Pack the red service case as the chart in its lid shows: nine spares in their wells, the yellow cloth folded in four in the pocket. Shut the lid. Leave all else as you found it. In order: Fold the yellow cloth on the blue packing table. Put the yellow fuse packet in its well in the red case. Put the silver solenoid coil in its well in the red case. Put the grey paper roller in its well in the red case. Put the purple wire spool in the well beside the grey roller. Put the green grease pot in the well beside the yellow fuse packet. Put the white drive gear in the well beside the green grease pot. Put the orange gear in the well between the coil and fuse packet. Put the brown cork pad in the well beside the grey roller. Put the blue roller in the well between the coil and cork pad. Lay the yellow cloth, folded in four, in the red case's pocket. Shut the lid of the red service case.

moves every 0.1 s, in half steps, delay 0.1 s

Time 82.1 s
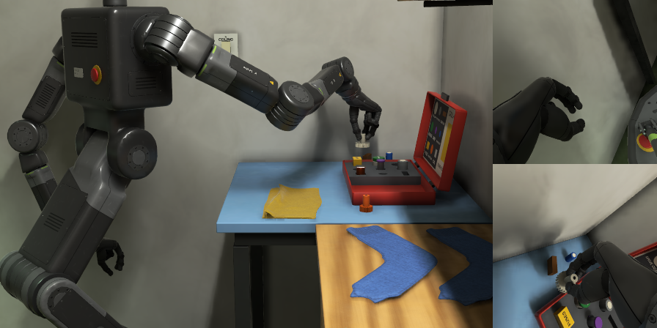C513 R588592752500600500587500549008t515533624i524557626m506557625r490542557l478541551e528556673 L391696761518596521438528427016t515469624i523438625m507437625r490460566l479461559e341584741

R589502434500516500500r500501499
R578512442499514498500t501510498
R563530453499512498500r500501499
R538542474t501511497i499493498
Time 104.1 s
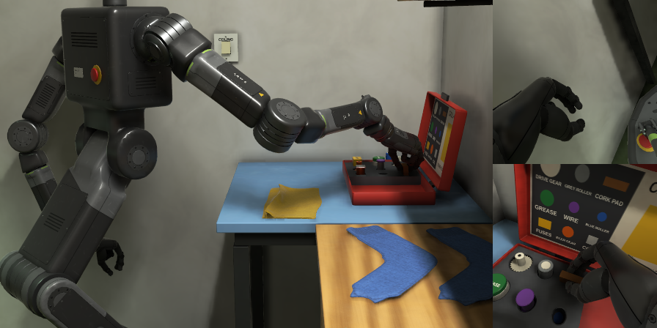C513 R606605709507590543600494495009t515535624i524559625m507559625r490543556l478542551e520563636 L391696761518596521438528427016t515469624i523438625m507437625r490460566l479461559e341584741

R506504499507500512500
R503502501503500505500
hold
hold
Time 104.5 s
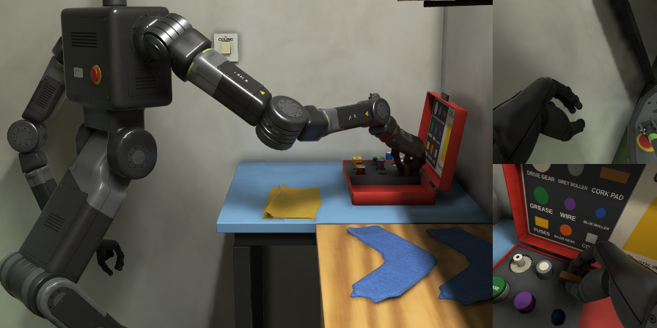C513 R606606709503589546600500495009t515535624i524559625m507559625r490543556l478542551e521562636 L391696761518596521438528427016t515469624i523438625m507437625r490460566l479461559e341584741

hold
Rt500506498i500497499m500498499
Rt500501500i500500501m500500501
Rt500499500i500501500m500501500
Rt500499500i500502500m500502500
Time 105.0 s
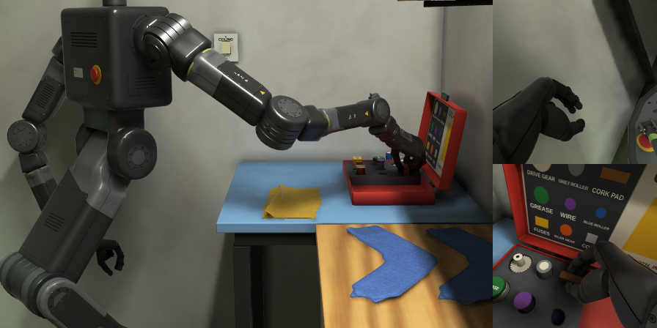C513 R606606709503589546600499495011t515533624i524560626m507559625r490543556l478542551e521562636 L391696761518596521438528427016t515469624i523438625m507437625r490460566l479461559e341584741

Rt500498500i500503500m500503500
Ri500503500
R499500503m500504501
hold
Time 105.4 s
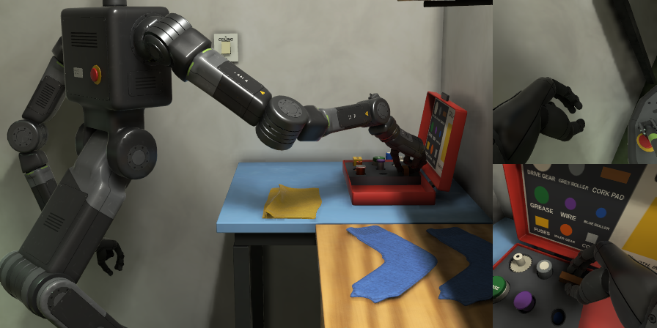C513 R606606709503589546600499495015t515531625i524563626m507561624r490543556l478542551e520562636 L391696761518596521438528427016t515469624i523438625m507437625r490460566l479461559e341584741

hold
Rm500503501
R501484502t500495500i500504500m500508501r500499502l500499501
R501456502t500492500i500507500m500512501r500496504l501497503
R503438521497498499500m500508501r500499505l501498505
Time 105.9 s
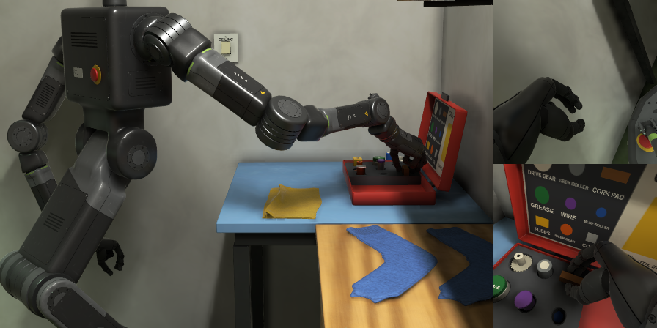C513 R606604709503589546600500495023t515528625i524566626m507568625r490542557l478541551e521561636 L391696761518596521438528427016t515469624i523438625m507437625r490460566l479461559e341584741

R501444555493496495500m500501500r500499503
R498466591489492492500r500501504l500500502
R497484612485490490500l500501503
R497494621485488490500m500499500r500501503
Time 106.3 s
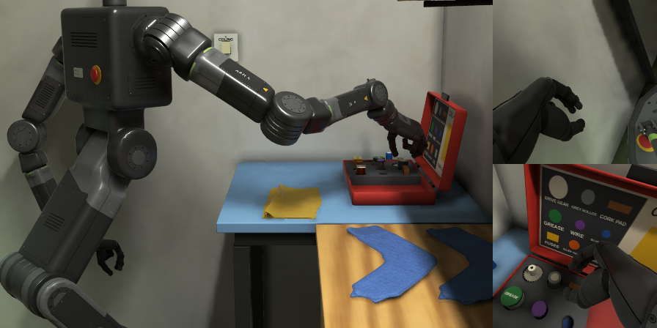C513 R606596719504591542600496499032t515523624i524570626m507571625r490541562l478539556e525560646 L391696761518596521438528427016t515469624i523438625m507437625r490460566l479461559e341584741

R496498624484488488500r500500502l500500502
R497498621484488488500
R497498621484488488500r500499501l501500501e510480607
R496498619485488490500r500499501l501500501
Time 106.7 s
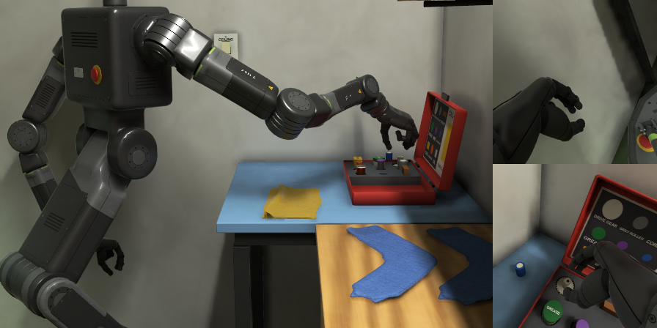C513 R606595742508594532599489507032t515523624i524570626m507571625r490541565l478539558e527559666 L391696761518596521438528427016t515469624i523438625m507437625r490460566l479461559e341584741

R498502618486488487500
R497512600488490491500
R499528572492494493500
R500532537495496496500
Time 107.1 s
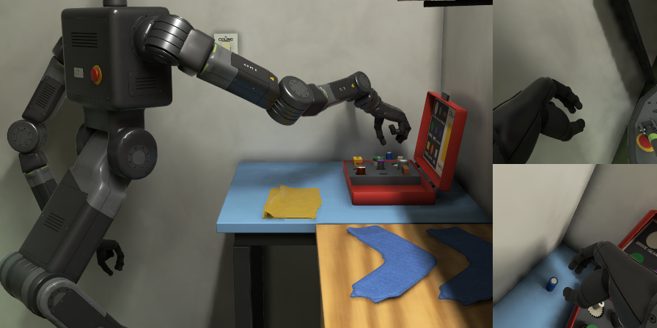C513 R605597763512596524597484516032t515523624i524570626m507571625r490540566l479539559e526553686 L391696761518596521438528427016t515469624i523438625m507437625r490460566l479461559e341584741

R501522513
hold
hold
hold
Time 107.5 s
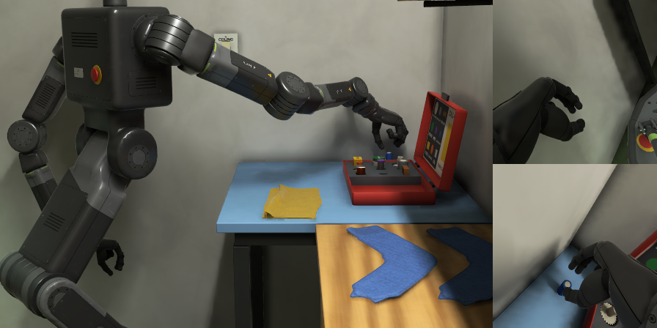C513 R605600765513596524597483517032t515523624i524570626m507571625r490540566l479539559e525553689 L391696761518596521438528427016t515469624i523438625m507437625r490460566l479461559e341584741

R500500500
R499500498
R501502497
hold
hold
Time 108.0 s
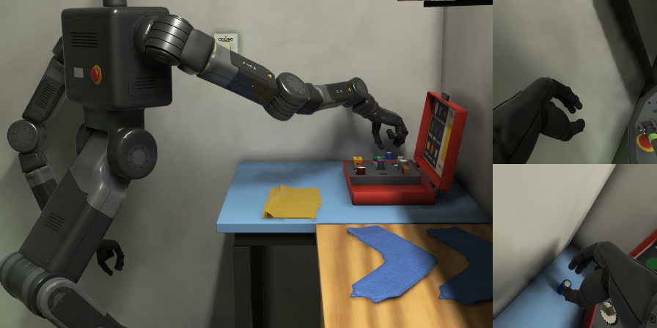C513 R605601765513596524597483517032t515523624i524570626m507571625r490540566l479539559e525554688 L391696761518596521438528427016t515469624i523438625m507437625r490460566l479461559e341584741

hold
R501514502
R501530502
R500542500
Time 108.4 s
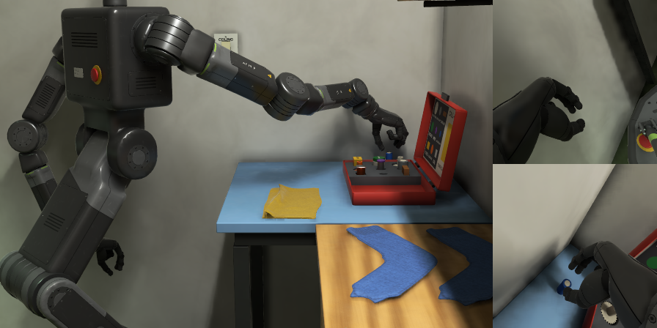C513 R605603765513596524597483517032t515523624i524570626m507571625r490540566l479539559e524554689 L391696761518596521438528427016t515469624i523438625m507437625r490460566l479461559e341584741

R500540500
R500526500
hold
R500500500
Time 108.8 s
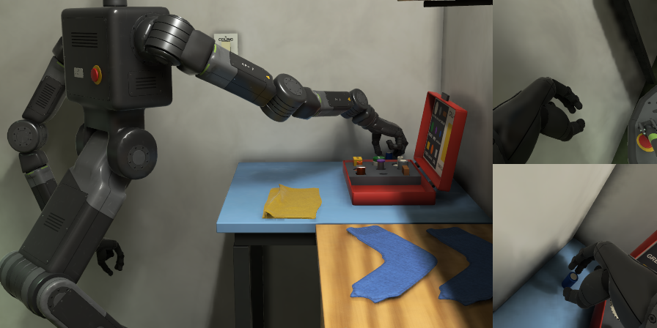C513 R605609765513596524597483517032t515523624i524570626m507571625r490540566l479539559e523555691 L391696761518596521438528427016t515469624i523438625m507437625r490460566l479461559e341584741

R500500500t500503500i500496500m500497500
Rt500505500i500494500m500495500
Rt500505500i500494500m500494500
Rt500505500i500494500m500494500
Rt500505500i500494500m500494500
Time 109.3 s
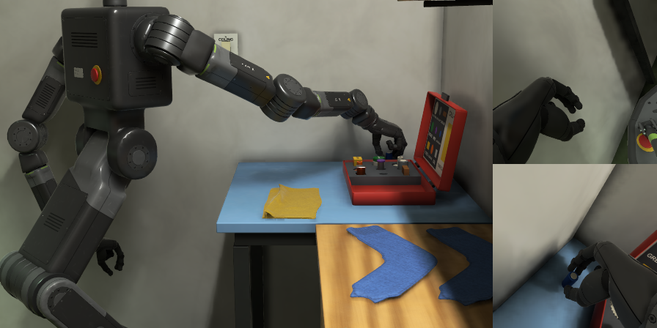C513 R605609765513596524597483517021t515528624i524564626m507565626r490540566l479539559e523555691 L391696761518596521438528427016t515469624i523438625m507437625r490460566l479461559e341584741

Rt500504500i500494500m500494500
Rt500500499i500498500m500494500
Rt500502499i499497499m500499499
Rt501508498i499496498m500498498
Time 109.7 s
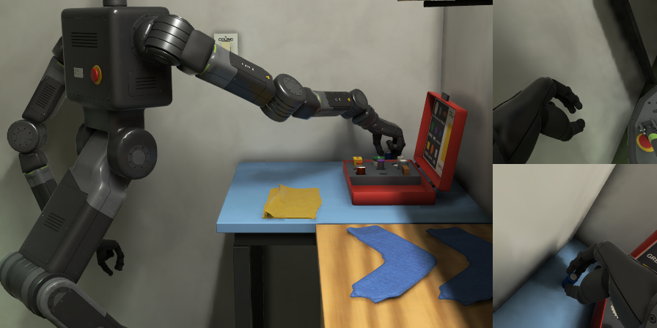C513 R605609765513596524597483517015t515529625i524560626m507559626r490540566l479539559e523555691 L391696761518596521438528427016t515469624i523438625m507437625r490460566l479461559e341584741

Rt501513497i499495498m499497498r500500497l500500497
R500494500
R500470500i499494498m500496498r500500497
R502442499r500500497l501501498
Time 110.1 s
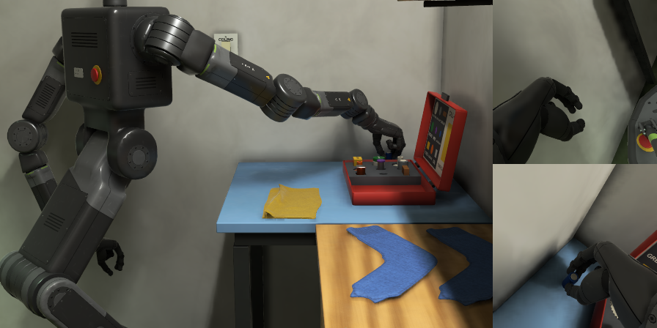C513 R605607765513596524597483517013t514531624i524559625m506559625r490540563l479540557e523555690 L391696761518596521438528427016t515469624i523438625m507437625r490460566l479461559e341584741

R499418494t502511497m500495498l501501498
R496414481500502500500t502512497r500500497l501501498
R487438448l500500498e519508425
R480468415498504501500r500501497l500500498e514524395
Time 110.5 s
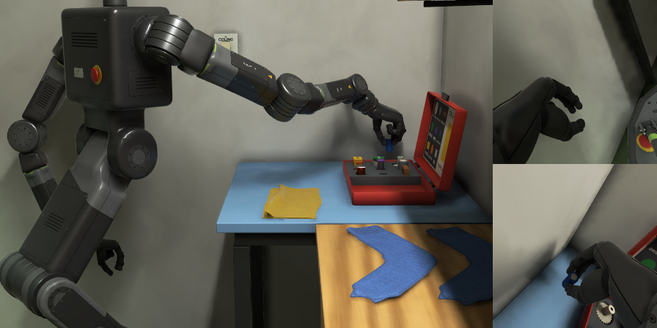C513 R605594762513596524597482516012t515531624i524559625m506559625r490540560l479541554e526554682 L391696761518596521438528427016t515469624i523438625m507437625r490460566l479461559e341584741

R473492391498504501500l500500498e506532377
R471498388501506502500e497528377
R471500388501506502500r499501498l500501499
R470502390
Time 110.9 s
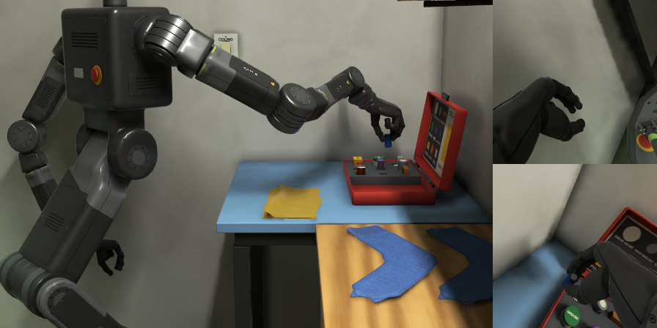C513 R600591743514596523598482513012t515531624i524559625m506559625r490541557l479541552e526560659 L391696761518596521438528427016t515469624i523438625m507437625r490460566l479461559e341584741

R469502389498504501500 L500500500
R469502389500506500500
R471506392
R474512402501504502500
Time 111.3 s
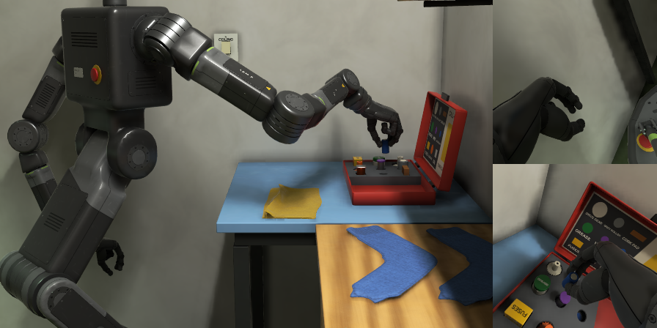C513 R594592722515596523598482510012t515532624i524559625m506559625r490542556l478542551e522560637 L391696761518596521438528427016t515469624i523438625m507437625r490460566l479461559e341584741

R483528434e482484432
R491542468498502501500
R499536494
hold
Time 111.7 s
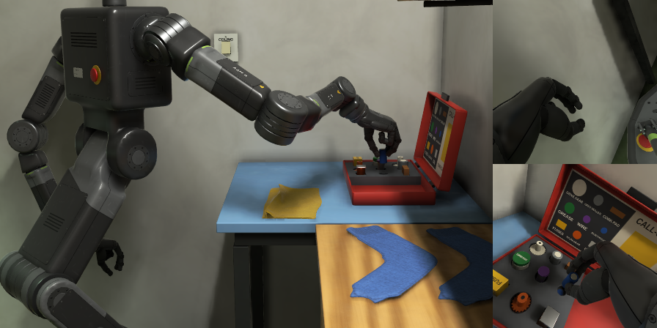C513 R591597710515596522598483508012t515532624i524559625m506559625r490542556l478542551e519558629 L391696761518596521438528427016t515469624i523438625m507437625r490460566l479461559e341584741

hold
hold
hold
hold
hold
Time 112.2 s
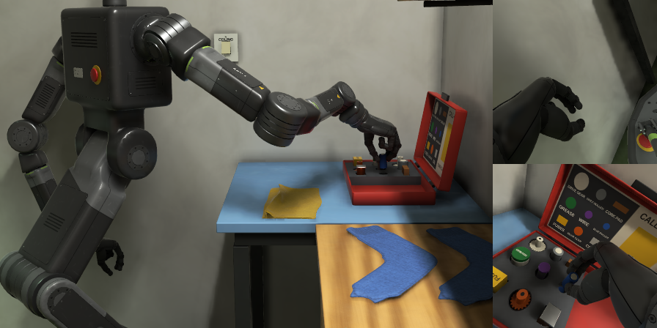C513 R591598710515596522598483508012t515532624i524559625m506559625r490542556l478542551e519559629 L391696761518596521438528427016t515469624i523438625m507437625r490460566l479461559e341584741

R500498504
hold
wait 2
R502510503498500505500
R502520503496500509500
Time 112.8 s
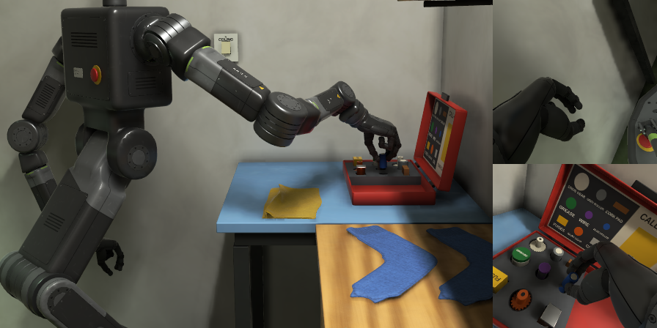C513 R591598710514596522598484508012t515532624i524559625m506559625r490542556l478542551e520559629 L391696761518596521438528427016t515469624i523438625m507437625r490460566l479461559e341584741

R502522503495500507500
R502514503
R499512503
R499514503
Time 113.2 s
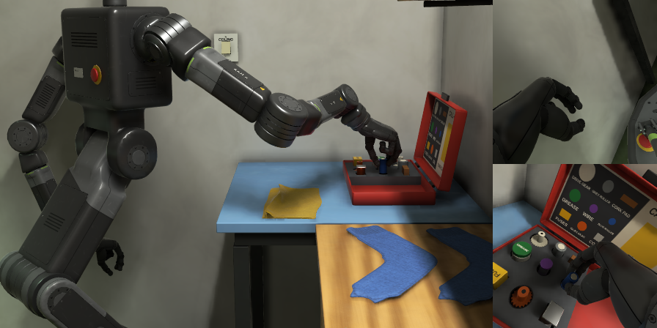C513 R591602710511597520599487509012t515532624i524559625m506559625r490542556l478542551e520560631 L391696761518596521438528427016t515469624i523438625m507437625r490460566l479461559e341584741

R499518503
R501516502
R501514502
R501508502
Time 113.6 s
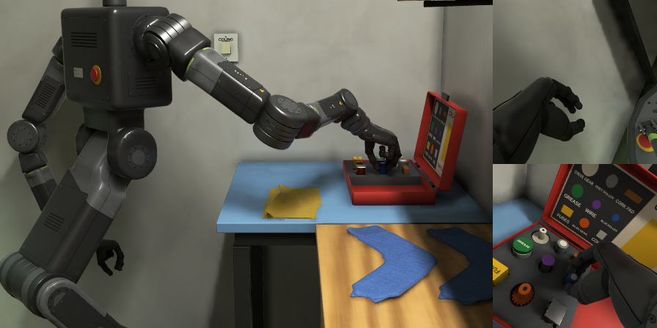C513 R591605710511597520599487509012t515532624i524559625m506559625r490542556l478542551e519561631 L391696761518596521438528427016t515469624i523438625m507437625r490460566l479461559e341584741

R499504503
Rt501512496r500501499l500500499
hold
hold
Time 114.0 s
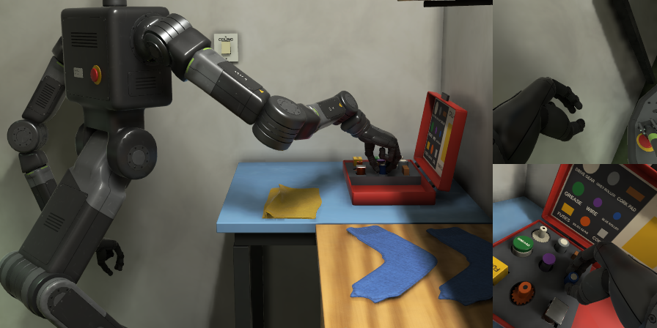C513 R591606710511597520599487509012t515532624i524559625m506559625r490542556l478542551e519561631 L391696761518596521438528427016t515469624i523438625m507437625r490460566l479461559e341584741

Rt500506498i499497499m500498499
Rt500500501i500499500m500499500l500500501
Rt500499500i500501500m500501500
Rt500499500i500502500m500502500
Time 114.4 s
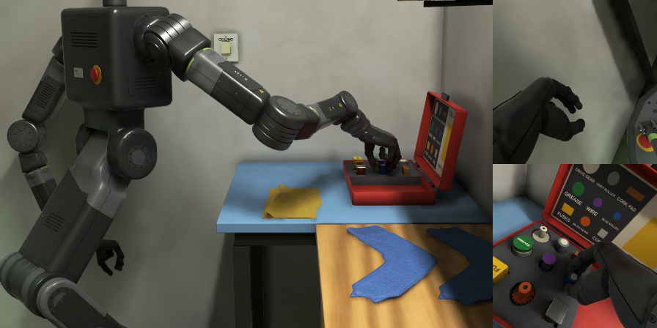C513 R591606710511597520599487509015t514530625i524560626m506560625r490543555l478542551e519561631 L391696761518596521438528427016t515469624i523438625m507437625r490460566l479461559e341584741

Rt500498500i500502500m500502500
Rt500497500i500503500m500503500r500499500
Rt501496500i500505500m500505500r500499502l501498502
Rt501498500r500498506l501499503
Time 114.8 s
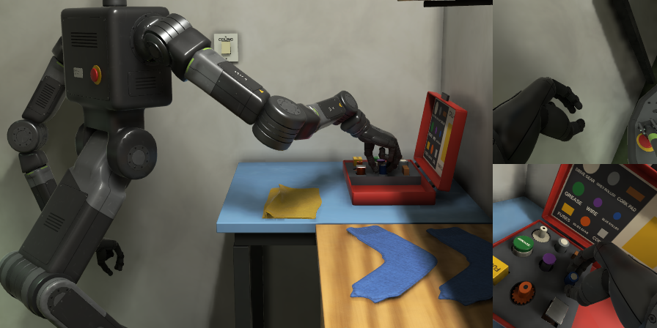C513 R591606710511597520599487509022t514527625i524564626m506564625r490542556l478541552e519561631 L391696761518596521438528427016t515469624i523438625m507437625r490460566l479461559e341584741

Rm500503500r500499505l501499505
Rl501499503
R501482502t500496500i500505500m500505500r500500502l500500502
R501450502t500491500i500510500m500510500r500500502l500500502
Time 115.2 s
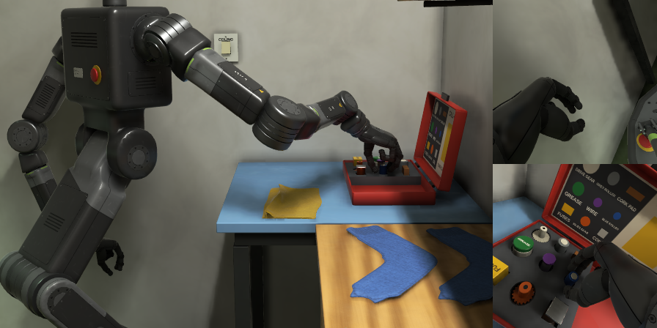C513 R591605710511597520599487509027t515525625i524568626m506568625r490541562l478540556e519561631 L391696761518596521438528427016t515469624i523438625m507437625r490460566l479461559e341584741

R489434492497492499500t500488500i499512500m500512500r500500502
R464446477496478500500r500500502l500500502
R443472463493466499500i500504500r500500502l501500501
R432488456493458499500r500500502l501500501
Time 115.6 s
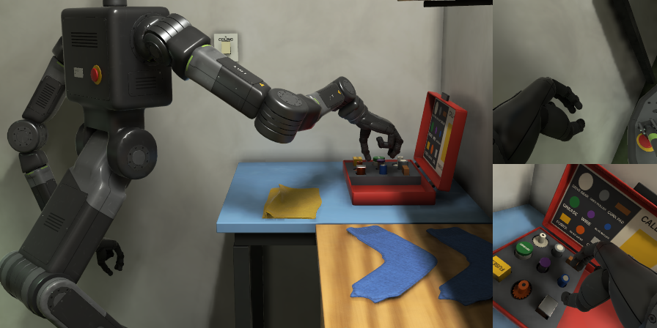C513 R585595706510598519597487520050t515514625i523580626m506580625r490541564l478540559e519554622 L391696761518596521438528427016t515469624i523438625m507437625r490460566l479461559e341584741

R429496455493456499500e480420412
R429498455493456499500l500499501e483406420
R429500455493456499500
R429500455491456500500
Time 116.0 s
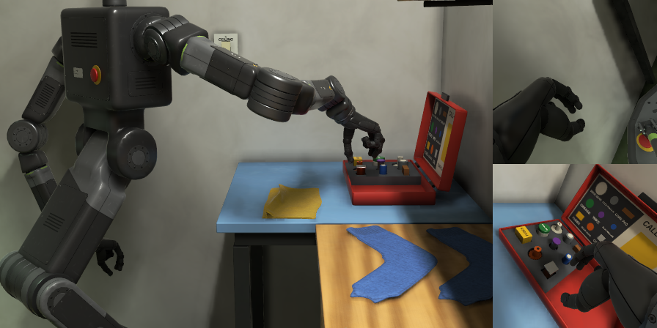C513 R572595697506598516587487547051t515513625i524580626m506580625r490541566l478539560e515538607 L391696761518596521438528427016t515469624i523438625m507437625r490460566l479461559e341584741

R430500457491458500500
R430500457493458499500
R430500457493458499500
R429498455493458499500
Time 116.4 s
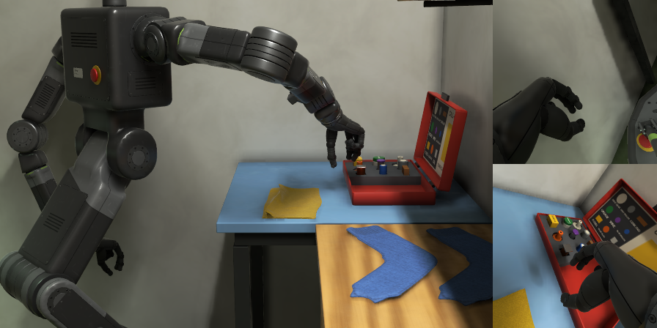C513 R558595688503599512571489570051t515513625i524580626m506580625r490541566l478539560e513516600 L391696761518596521438528427016t515469624i523438625m507437625r490460566l479461559e341584741

R429498455493456499500
R429500455493456499500
R430500457491458500500
R429498455491458500500
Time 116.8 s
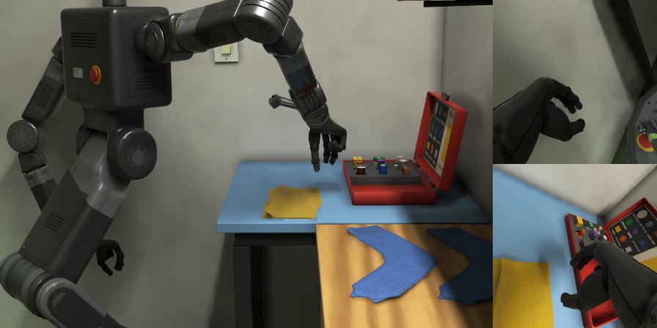C513 R544595679501600508548493587051t515513625i524580626m506580625r490541566l478539560e511496602 L391696761518596521438528427016t515469624i523438625m507437625r490460566l479461559e341584741

R430500457491458500500
R429500455493456499500
R432516460493460499500
R440540463493464499500
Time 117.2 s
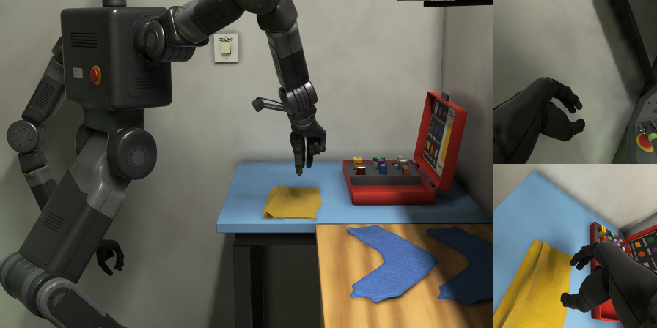C513 R531596670501600503522497597051t515513625i524580626m506580625r490541566l478539560e510484606 L391696761518596521438528427016t515469624i523438625m507437625r490460566l479461559e341584741

R455560473496474500500
R478562485498486501500
R494554497
R499548503498498501500
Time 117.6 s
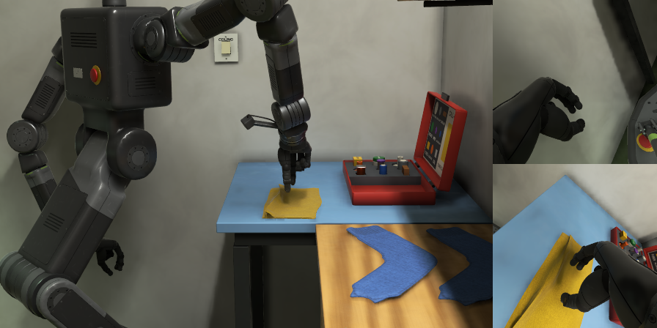C513 R525607666500600502511498599051t515513625i524580626m506580625r490541566l478539560e513493604 L391696761518596521438528427016t515469624i523438625m507437625r490460566l479461559e341584741

R500538504
R502530503
R502518503
hold
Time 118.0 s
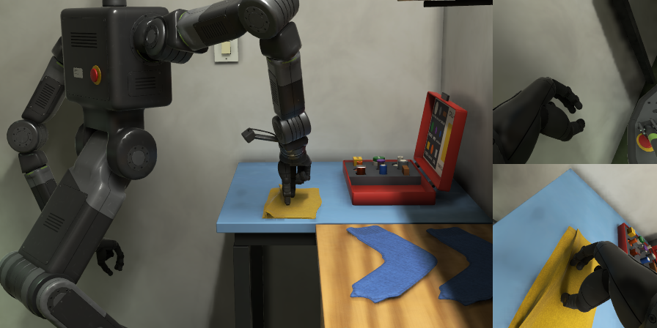C513 R525613666500600501510499599051t515513625i524580626m506580625r490541566l478539560e514500604 L391696761518596521438528427016t515469624i523438625m507437625r490460566l479461559e341584741

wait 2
R502502503
Rt500503500i500497500m500497500
Rt500505500i500495500m500495500
R501504502i500495500m500495500
Rt500505500i500494500m500495500
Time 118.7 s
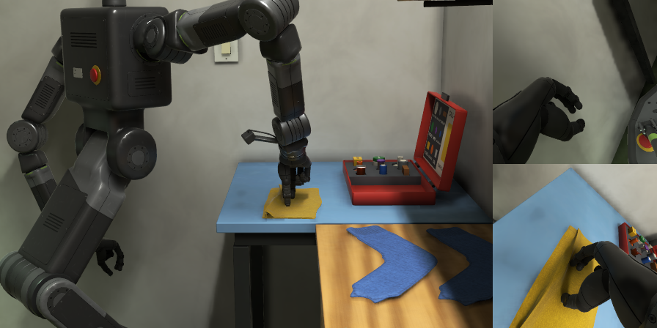C513 R525613667500600501510499599047t515515625i524577626m506576625r490541566l478539560e514500604 L391696761518596521438528427016t515469624i523438625m507437625r490460566l479461559e341584741

Rt500505500i500494500m500495500
Ri500494500m500495500
Rt501505500i500494500m500495500
Rt501506500i500494500m500495500
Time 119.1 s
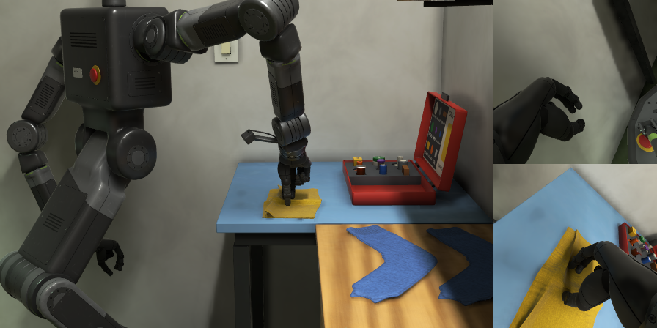C513 R525613667500600501510499599038t514517625i524570626m506570625r490541566l478539560e514500604 L391696761518596521438528427016t515469624i523438625m507437625r490460566l479461559e341584741

Ri500494500m500495500
R503504501t500506500i500493500m500495500
Rt500506500i500493500m500495500
Rt500507499i500493499m500495500
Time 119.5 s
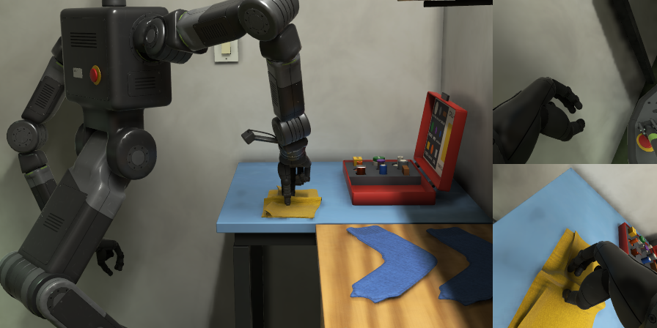C513 R525613667500600501510499599025t515522625i524562626m506563625r490541566l478539560e514500604 L391696761518596521438528427016t515469624i523438625m507437625r490460566l479461559e341584741

Rt500507499i499493499m500495500
Rt500506500i499494500m500495500
Rt501505500i500495500m500495500
Rt501506500i500494500m500495500
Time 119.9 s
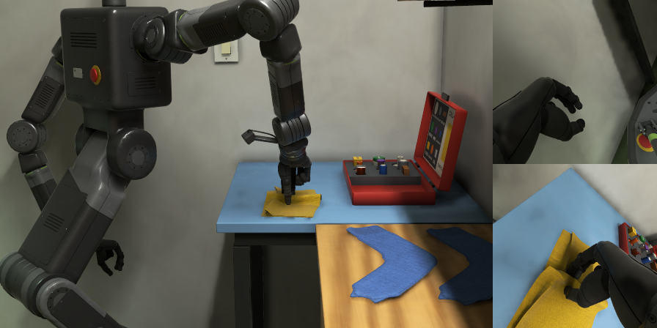C513 R525613667500600501510499599013t515528625i524555626m506557625r490541566l478539560e514500604 L391696761518596521438528427016t515469624i523438625m507437625r490460566l479461559e341584741

Rt500507500i500494499m500495500
Rt500507500i500493499m500495500
Rm500495500
Rt500501499m500494500
